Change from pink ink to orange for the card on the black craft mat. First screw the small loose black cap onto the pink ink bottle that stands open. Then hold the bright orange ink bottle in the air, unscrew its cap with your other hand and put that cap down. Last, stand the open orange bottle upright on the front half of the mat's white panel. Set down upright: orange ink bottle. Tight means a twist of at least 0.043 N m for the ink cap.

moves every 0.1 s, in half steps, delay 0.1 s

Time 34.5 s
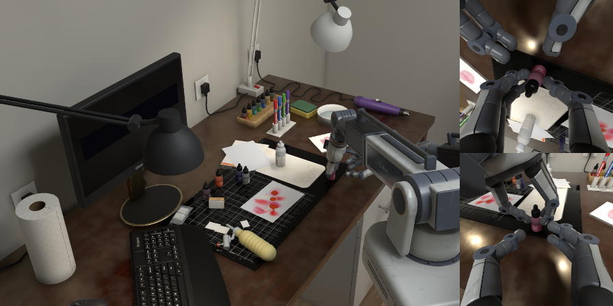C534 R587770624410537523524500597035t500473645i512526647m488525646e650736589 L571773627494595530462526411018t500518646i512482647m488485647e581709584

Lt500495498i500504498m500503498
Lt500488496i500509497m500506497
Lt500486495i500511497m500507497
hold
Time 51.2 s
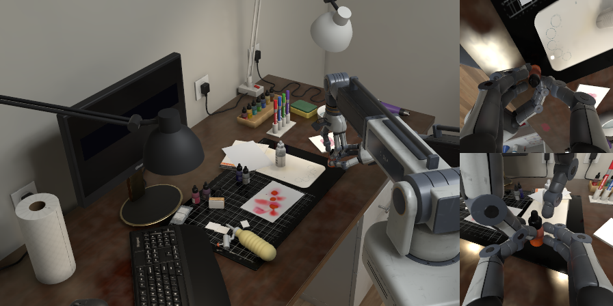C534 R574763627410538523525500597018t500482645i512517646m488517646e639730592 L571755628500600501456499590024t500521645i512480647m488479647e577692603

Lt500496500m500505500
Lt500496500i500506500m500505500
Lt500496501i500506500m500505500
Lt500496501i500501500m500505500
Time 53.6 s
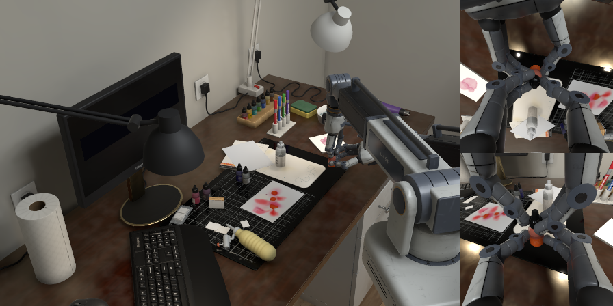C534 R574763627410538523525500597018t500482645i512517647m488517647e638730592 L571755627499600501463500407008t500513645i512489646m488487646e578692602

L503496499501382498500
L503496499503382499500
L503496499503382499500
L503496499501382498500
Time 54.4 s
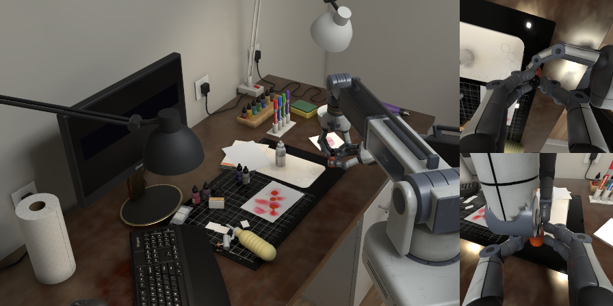C534 R574763627410538523525500597018t500482645i512516646m488517647e639730592 L572755627499600501595501469008t500513645i512489646m488487646e578692602

L500496500501382498500
L500496500501382498500
L500496500502382501500
L500496500502382501500
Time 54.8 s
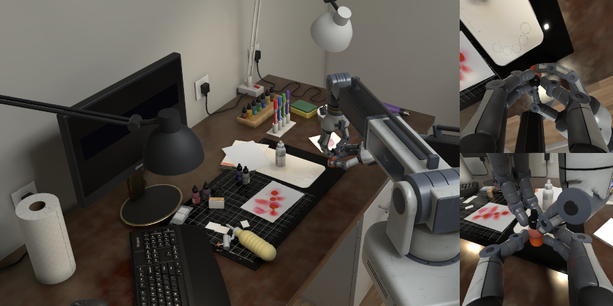C534 R574763627410538523525500597018t500482645i512516646m488517647e639730592 L572755628499600501588500548008t500513645i512489646m488487646e578692603

L498496499501380498500
L498496499501380498500
L498496499503390499500
L501496498502428501500
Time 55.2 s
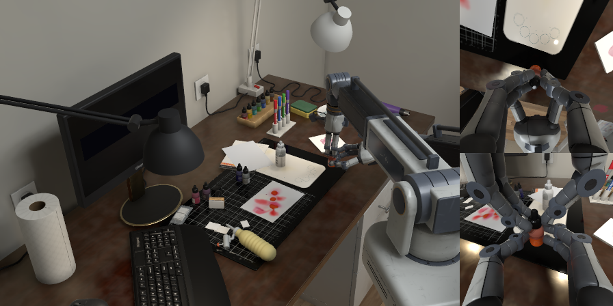C534 R574763627410538523525500597018t500482645i512517646m488517647e639730592 L571755628499600500524500597008t500513645i512489646m488487646e578692603

hold
L501496498500494500500
hold
hold
Lt500493497i500505498m500507497
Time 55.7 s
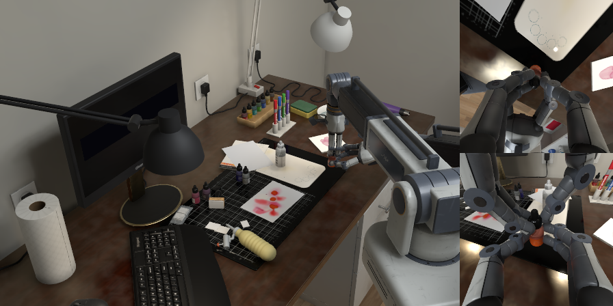C534 R574763627410538523525500597018t500482645i512517646m488517647e639730592 L571755628499600501502499600008t500513645i512489646m488487646e578692603

L503494499t500501500i500501500m500501500
Lt500501500i500499500m500499500
L503492499t500502500i500497500m500497500
Lt500503500i500496500m500496500
L501494498500508500500t500505500i500492500m500495500
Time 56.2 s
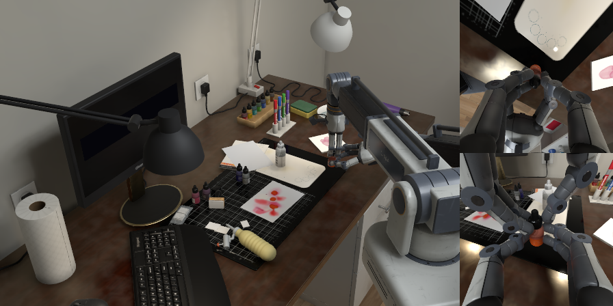C534 R574763627410537523525500597018t500482645i512517646m488517647e639730592 L571755628499600501502499600012t500516645i512487647m488485647e578692603

L501496498500546500500i500492499
L503496497500586500500i500495499
L503498497499612502500i500498500
L503498497499618502500
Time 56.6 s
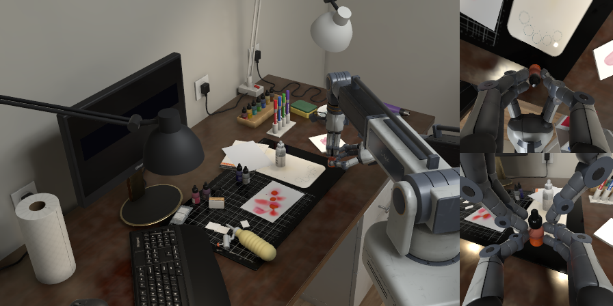C534 R574763627410538523525500597018t500482645i512517646m488517647e639730592 L571754628499600501531499595023t500520645i512480646m488480647e578691603

L503498497499618502500i500501500
L501498496499616502500i500501500
L501498496499618502500
L501498496499618502500
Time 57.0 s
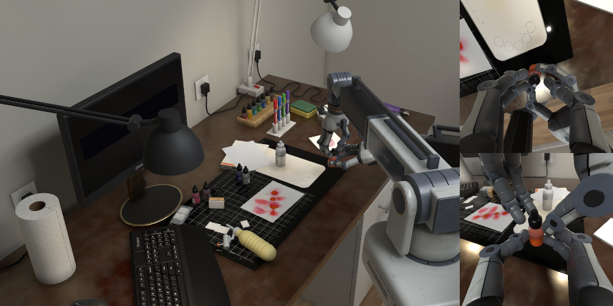C534 R574763627410538523525500597018t500482645i512517646m488517647e639730592 L572754628499600501590500543023t500521645i512480646m488480647e578691602

L501498496499618502500
L499498496499618502500
L499498496497618501500
L499498496497618501500
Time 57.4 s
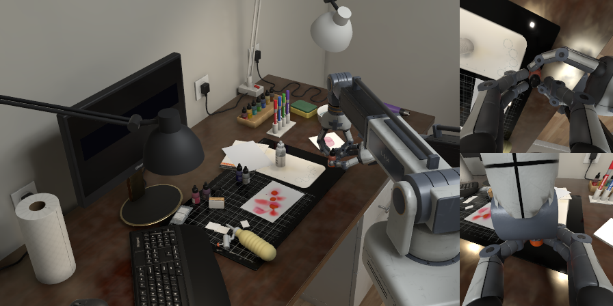C534 R574763627410538523525500597018t500482645i512517646m488517647e639730592 L572755627499600501593501463023t500521645i512480646m488480647e578692602

L499498496499618502500
L499498497499618502500t500497500i500504500m500505499
L497498497499618502500t500496500m500506499
L499500497499610502500t500496500i500505500m500505500
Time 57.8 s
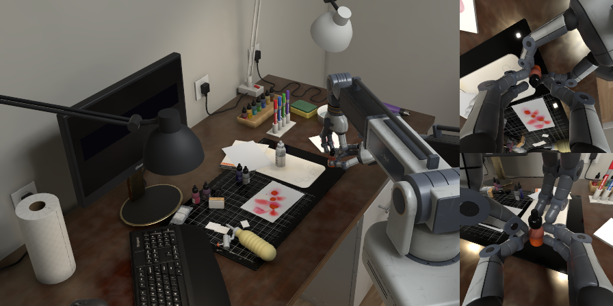C534 R574763627410538523525500597018t500482645i512517646m488517647e639730592 L572755627499600501537501407022t500520645i512481646m488480647e578692602

L499498497500570500500t500496500i500505500m500504500
L501498498500526500500t500496500i500505500m500504500
L501496498500498500500t500496500i500505500m500505500
L501498498500492500500t500498499i500501499m500501499
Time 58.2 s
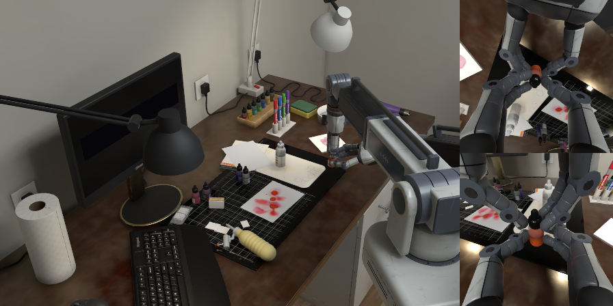C534 R574763627410538523525500597018t500482645i512517646m488517647e639730592 L571755627499600501487501401012t500516645i512486647m488486647e578692602

L501498498500486500500t500495497i500504498m500504498
L501498498500474500500t500491496i500507497m500507497
L503496499500442500500t500490496m500508497
L503496499501410498500i500508497
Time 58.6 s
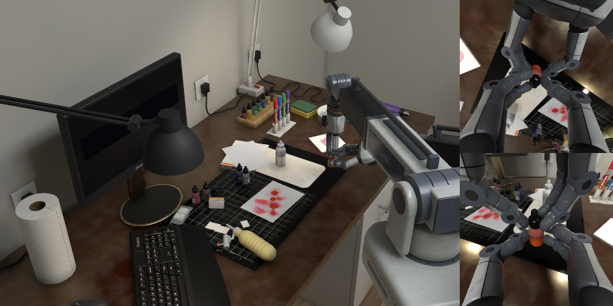C534 R574763627410538523525500597018t500482645i512517646m488517647e639730592 L571755627499600501497501400010t500514645i512487646m488487646e578692602

L504496499501392498500
L503496499501388498500
L503494499503386499500
L502494501503386499500
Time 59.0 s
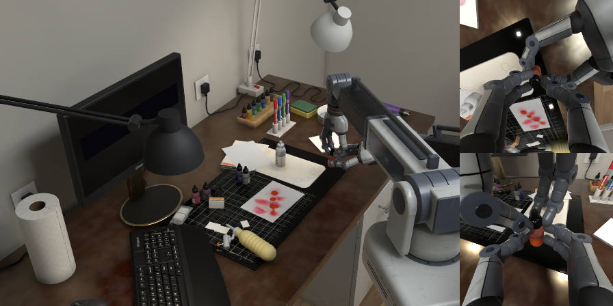C534 R574763627410538523525500597018t500482645i512517646m488517647e639730592 L572755627499600501560501420009t500514645i512487646m488487646e578692602

L502494501501386498500
Rt500518493i500483493m500483493 L502496501501388498500
L502496501500388500500
L502494501500388500500
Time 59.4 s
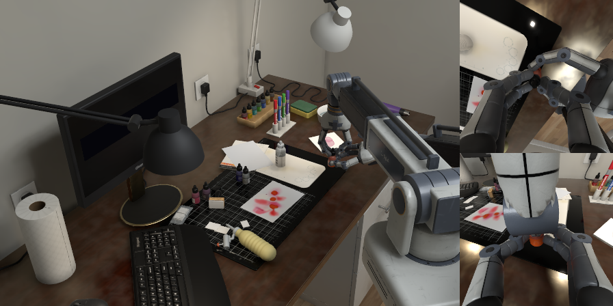C534 R574763627410538523525500597018t500482645i512517646m488517646e639730592 L572755627500600501599501486009t500514645i512487646m488487646e578692602

L500494500501386498500
L500494500503386499500
L498494499503392499500
L500494500503398499500
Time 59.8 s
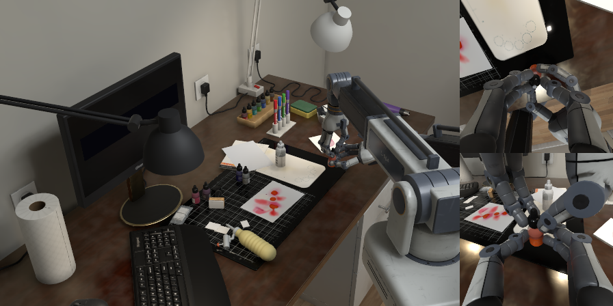C534 R574763627410538523525500597018t500482645i512516646m488517646e639730592 L572755628499600501580500560009t500514645i512487646m488487646e578692603

L498492499501412498500
L500490500500428500500
L500486500500444500500
L501482498500454500500
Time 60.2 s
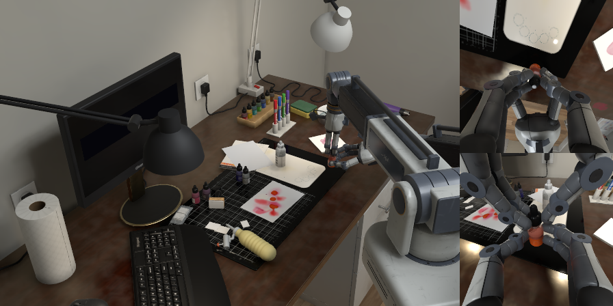C534 R574763627410538523525500597018t500481645i512516646m488516646e639730592 L571754628499600501530499595009t500514645i512487646m488487646e578691603

L499476497500468500500
L501472496500480500500
Rt500520492m500484494 L501474498500488500500
L501476498
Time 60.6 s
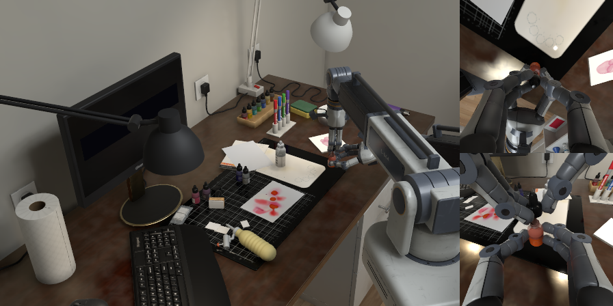C534 R574763627410538523525500597018t500481645i512516646m488516646e639730592 L571750628499600501506499600009t500514645i512487646m488487646e578688603

L501484498500498500500
hold
hold
hold
